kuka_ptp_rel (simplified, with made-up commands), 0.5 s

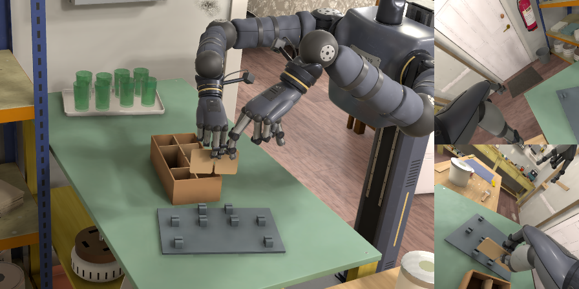R joints 85 19 -82 77 94 -54 -15, 604 49 966, 4 7 -100, 36 93 8, 0, tips 15 40 124, 23 54 125, 6 53 125, -10 40 61, -21 40 55. L joints 96 37 -58 56 64 -86 13, 707 345 1154, 0 0 -100, -100 0 0, 96, tips 15 12 123, 23 -106 124, 6 -106 125, -10 -40 67, -22 -39 60. Torso joints 651. Base. Camera 1432 1296 1771, -49 -74 -46, -85 51 9

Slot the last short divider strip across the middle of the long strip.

R: PTP_REL {A1 -2.67, A2 14.87, A3 5.25, A4 4.62, A5 9.83, A6 -7.34, A7 -17.95}
R: GRIP(0.3)
R: SET_ring({ring_x 0.2, ring_y 0.9, ring_z -3.9})
R: SET_little({little_x -0.8, little_y 0.3, little_z -1.9})
L: PTP_REL {A1 0.48, A2 -0.16, A3 0.06, A4 -0.55, A5 0.06, A6 -0.26, A7 -0.34}
SET_torso({t1 -4.0})
